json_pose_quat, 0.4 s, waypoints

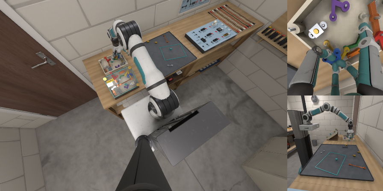R 758 -8 46, 7 0 -100, 100 -2 7, 7, tips 0 -12 132, 94 -31 143, 7 10 132, -6 10 132, -89 -29 145. Base. Camera -8 158 825, 31 -19 -93, -51 -86 0
{"arm": {"position": [0.758, -0.008, 0.046], "rotation": [0.027, 0.713, 0.700, 0.024], "gripper": 0.007, "thumb": [0.000, -0.012, 0.132], "index": [0.094, -0.031, 0.143], "middle": [0.007, 0.010, 0.132], "ring": [-0.006, 0.010, 0.132], "little": [-0.089, -0.029, 0.145]}, "base": [0.000, 0.000, 0.000]}

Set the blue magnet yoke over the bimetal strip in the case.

{"arm": {"position": [0.759, -0.009, 0.037], "rotation": [0.046, 0.709, 0.703, 0.032], "gripper": 0.000, "thumb": [0.000, -0.003, 0.125], "index": [0.094, -0.031, 0.144], "middle": [0.003, 0.002, 0.126], "ring": [-0.003, 0.002, 0.126], "little": [-0.089, -0.029, 0.146]}}
